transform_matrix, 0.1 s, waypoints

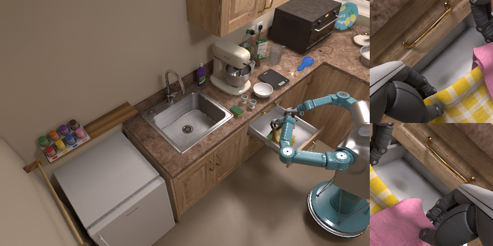R 655 -13 757, -5 7 -100, 99 10 -4, 4, tips 16 39 123, 22 58 125, 5 58 124. L 654 143 758, -5 -7 -100, -100 7 5, 2, tips 18 -42 123, 22 -58 125, 4 -60 124. Base. Camera 4 1466 2399, 54 -38 -75, -63 -78 -6
right matrix: -0.093 0.994 -0.052 0.655 0.992 0.097 0.075 -0.013 0.079 -0.045 -0.996 0.757; gripper: 0.004; thumb: 0.016 0.039 0.123; index: 0.022 0.058 0.125; middle: 0.005 0.058 0.124
left matrix: -0.070 -0.996 -0.051 0.654 -0.995 0.073 -0.071 0.143 0.075 0.045 -0.996 0.758; gripper: 0.002; thumb: 0.018 -0.042 0.123; index: 0.022 -0.058 0.125; middle: 0.004 -0.060 0.124
base: 0.000 0.000 0.000

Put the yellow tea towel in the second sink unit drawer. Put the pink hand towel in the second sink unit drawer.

right matrix: -0.090 0.995 0.036 0.680 0.993 0.087 0.075 -0.014 0.071 0.042 -0.997 0.752; gripper: 0.000; thumb: 0.018 0.058 0.116; index: 0.020 0.045 0.120; middle: 0.005 0.052 0.122
left matrix: -0.080 -0.996 0.033 0.679 -0.994 0.077 -0.071 0.142 0.068 -0.039 -0.997 0.753; gripper: 0.000; thumb: 0.018 -0.060 0.115; index: 0.020 -0.044 0.119; middle: 0.004 -0.055 0.122
